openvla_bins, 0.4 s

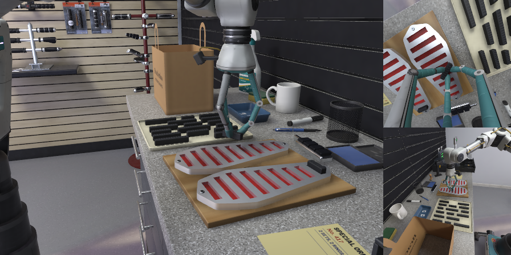R 98 9 751, 0 94 33, 63 -26 73, 14, tips 0 -12 199, 12 8 199, -11 8 199. Base. Camera 323, -1 -94 -33

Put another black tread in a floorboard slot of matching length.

180 144 79 129 185 148 0 128 128 128 128 128 128 128 128 128 128 128 128
